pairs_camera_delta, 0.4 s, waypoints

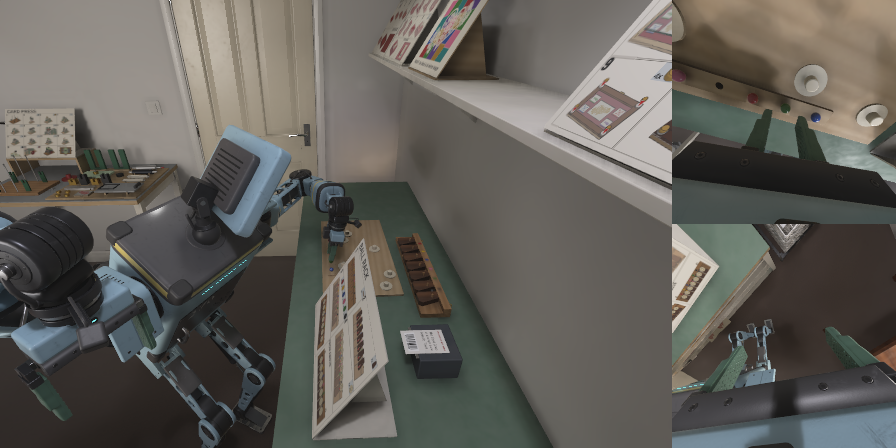R -316 205 459, 0 86 50, -47 45 -76, 110. L -20 116 1262, -18 86 49, 14 51 -85, 34. Base. Camera 793, 0 -86 -51

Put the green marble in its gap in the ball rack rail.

L: position x=+2 y=+24 z=+13 | base forward=+0 left=+0 turn_left=+0.0
